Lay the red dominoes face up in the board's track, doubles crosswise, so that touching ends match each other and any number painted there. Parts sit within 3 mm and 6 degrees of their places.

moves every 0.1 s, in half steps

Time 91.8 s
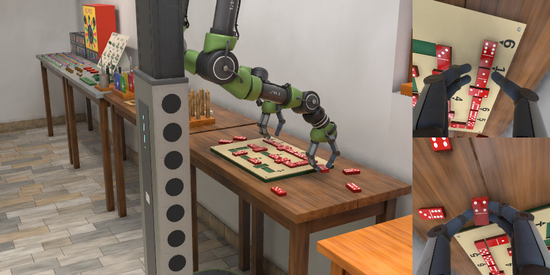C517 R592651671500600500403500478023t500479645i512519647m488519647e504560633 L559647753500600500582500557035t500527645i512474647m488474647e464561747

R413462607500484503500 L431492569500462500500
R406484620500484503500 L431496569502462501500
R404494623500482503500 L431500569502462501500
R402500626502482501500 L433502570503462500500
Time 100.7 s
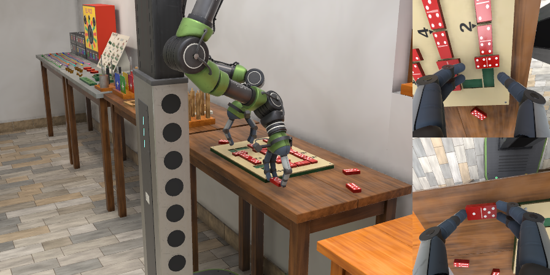C517 R552651641500600500459500591050t500467645i512534647m488534647e483550618 L528646729508600497403507477059t500538645i512463647m488463647e463561751

R494458584i500492499 L459492628510552490500
R493476606500496500500 L461498630515552496500
R491490622 L462502628516554502500
R489500632499496502500 L465510627513554509500
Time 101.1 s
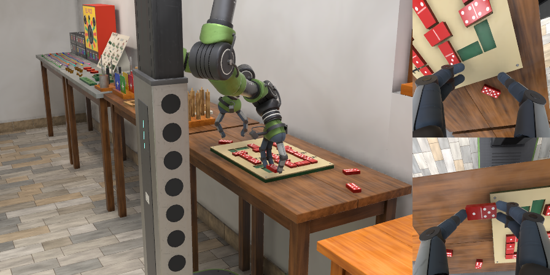C517 R551647658501600500457501590050t500467645i512533647m488534647e502553607 L521646751510599500401510508060t500539645i512462647m488462647e453558745

R489506632500496503500 L464518622507550517500
R489514618 L468526605504542518500
R491520595502496501500 L474530585501534516500
R492524559 L483530552501522508500
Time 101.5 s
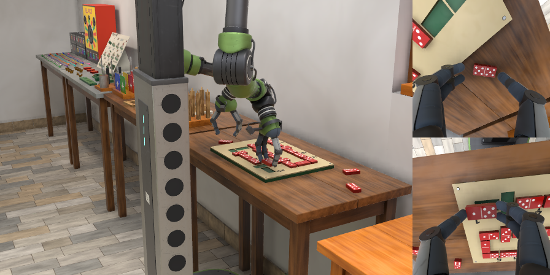C517 R549649677501600500455500589050t500467645i512533647m488534647e516559617 L516650768501600499405501532060t500539645i512462647m488462647e457559737

R496524526 L491528526
R499518509 L497518508502504501500
hold
R500502500
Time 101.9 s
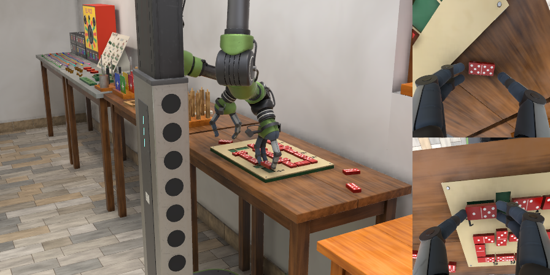C517 R549652680501600500455500589050t500467645i512533647m488534647e518560620 L515653770500600500406500535060t500539645i512462647m488462647e459559736

hold
hold
R498508499499502502500 L500514500
R498514499 L498526499502500501500
R500518500 L498534499
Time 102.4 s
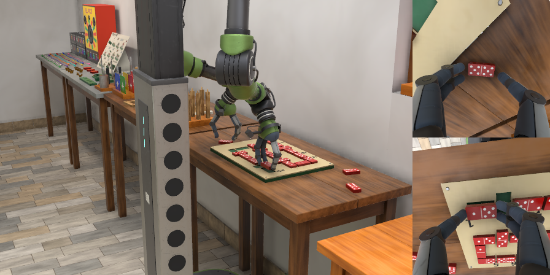C517 R549653679500600500455500589050t500467645i512533647m488534647e518560621 L515655770500600500406500535060t500539645i512462647m488462647e460560737

R501518498 L500530500
L500520500
R498506499 L500510500
hold
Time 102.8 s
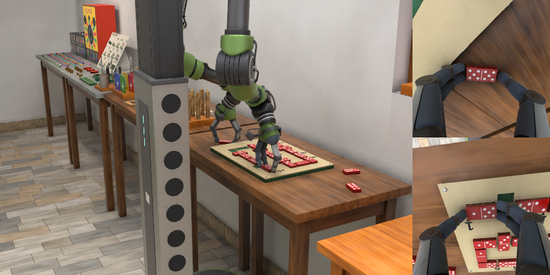C517 R549655679500600500455500590049t500467645i512533647m488534647e518561622 L515659770500600500406499535060t500539645i512462647m488462647e462560738

hold
hold
R498500499t500504499i500496499m500496499 Lt500495500i500505500m500505500
R498498499t500499500i500499500m500499500
Rt500498500i500502500m500502500 Lt500495500i500505500m500505500
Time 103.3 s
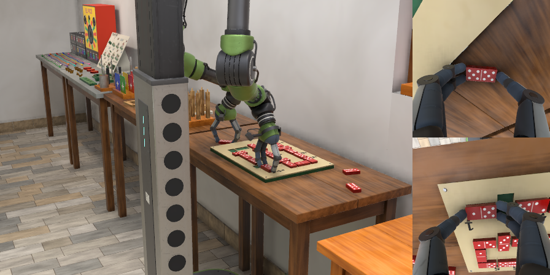C517 R549655679500600500455500589051t500465645i512534647m488534647e518561622 L515659770500600500406500535053t500535646i512465647m488466647e462560738

R498496499t500497500i500503500m500503500 Lt500495500i500505500m500505500
R500484500t500497500i500504500m500505500 Lt500500499i500506500m500501500
R505472496500504500500t500497500i500504500 L498496499t500497499i500503499m500502499
R527460483500522500500t500497500m500502500 L498484499t500493499i500505499m500505499
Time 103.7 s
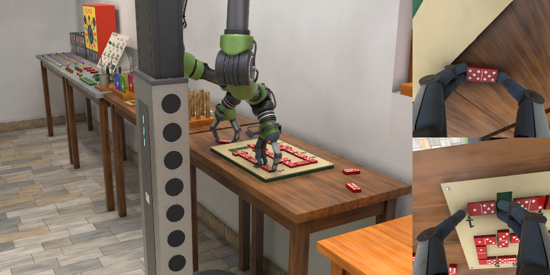C517 R550652679500600500457500590058t500462645i512538647m488538647e518560621 L515659770500600500406500535051t500535645i512467647m488467647e462560737

R553456467500544500500i500501500 L500464493501498498500t500489499i500505499m500507499
R579464451500566500500 L510442465503490492500i500506499
R595476443500578500500 L522430432503480485500i500507499m500507499
R606488436500586500500 L536440395500470483500
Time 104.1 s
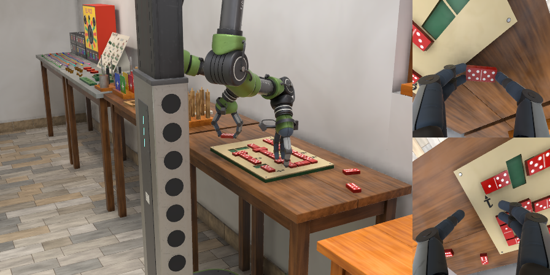C517 R563647671499600501493499600060t500461645i512538647m488538647e511561625 L518649763505600502404504528050t500533645i512467647m488467647e456559738

R608494432500592497500 L544460371494462484500
R612496430500594493500 L548480355488458489500
R614496431504594488500 L550492349485456497500
R612496430503592485500 L552498345484456501500
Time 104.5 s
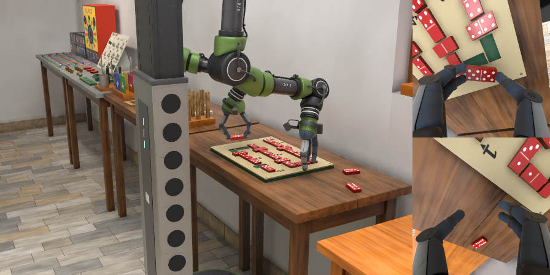C517 R582646660503600502546496588060t500461645i512538647m488538647e514563637 L527646739511599500401511503050t500533645i512467647m488467647e456559749

R612496430504592484500 L555500345486454505500
R610498429505592486500 L555502342490454510500
R610502429505592489500 L555504342496454516500
R604512434504586498500 L552506345500456517500
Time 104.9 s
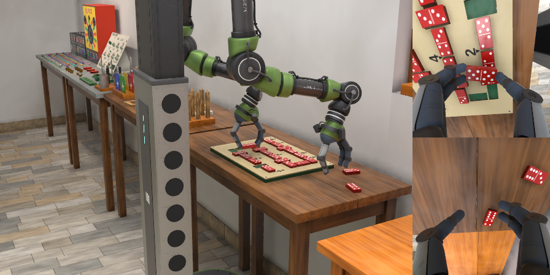C517 R599646650511599502582490557060t500461645i512538647m488538647e526563643 L535646716507600498402506480050t500533645i512467647m488467647e472562751

R594520442504576508500 L551510354502458514500
R566528459504554515500 L542514373501462508500
R540528475502534518500 L535518397499468504500
R515524489499516514500 L521522434
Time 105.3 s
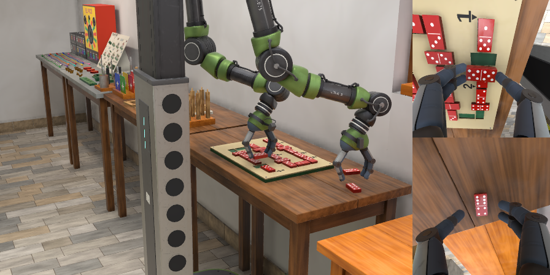C517 R612651642504600501597495524060t500461645i512538647m488538647e547561644 L543648694500600501409501459050t500533645i512467647m488467647e489563743

R504516498500506510500 L509524467498490499500
R496510502 L501518488498496499500
hold
hold
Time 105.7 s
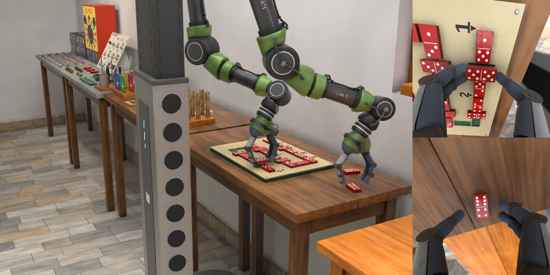C517 R613653641500600501598500521060t500461645i512538647m488538647e552559643 L544652689500600501411500455050t500533645i512467647m488467647e493563741

hold
R500498500t500504500i500496500m500496500 L499508502
Rt500512500i500488500m500488500 L496516502497498500500
Rt500501500i500499500m500499500 L496520502
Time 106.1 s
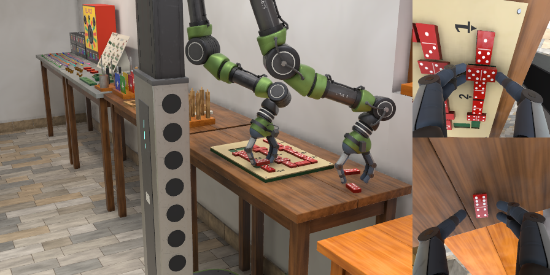C517 R613653641500600501598500521048t500467645i512533647m488533647e553559643 L544653689500600500411500454050t500533645i512467647m488467647e493563741

Rt500505499i500496499m500496499 L496518502
Rt500505500i500494499m500495499 L497510500500500500500
R497500500t500505500i500495500m500495500
R497512500497498500500t500504500i500495500m500496500
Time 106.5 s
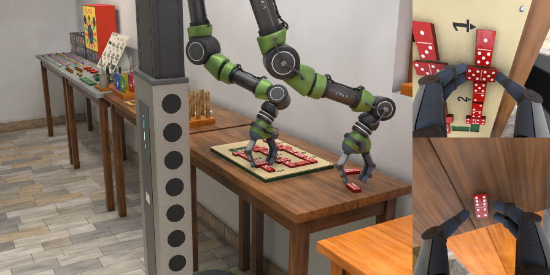C517 R613653641500600501598500521041t500471645i512529646m488529646e553559643 L544655689500600500411500454050t500533646i512467647m488467647e494563740

R499524502t500501500i500499500m500500501
R499530502t500504499i500497499m500497499
R499528502t500501500i500499500m500499500
R497518500t500503499i500497499m500496499
